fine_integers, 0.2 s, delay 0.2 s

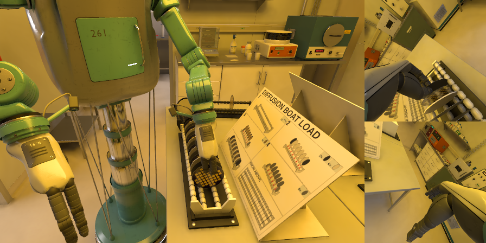R 487 -274 212, 0 0 -100, 100 0 0, 96, tips 15 -12 123, 21 106 124, 4 106 125. L 504 67 118, -3 21 -98, -84 52 14, 1, tips 15 -38 124, 21 -54 125, 5 -55 125. Base. Camera 787 -267 517, -66 56 -50, 64 77 1
48695,-27442,21242,-22215,-22211,5,9600,1504,-1203,12307,2121,10563,12425,405,10632,12533,50413,6721,11775,-14689,26774,3049,144,1481,-3836,12411,2106,-5426,12521,462,-5534,12452,0,0,0

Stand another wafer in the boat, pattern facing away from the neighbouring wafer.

48690,-27438,21246,-22222,-22206,4,9600,1500,-1198,12309,2123,10560,12426,403,10630,12534,50569,6625,11769,-14688,26772,3046,414,1486,-3682,12423,2107,-5489,12519,463,-5589,12449,-11,9,1
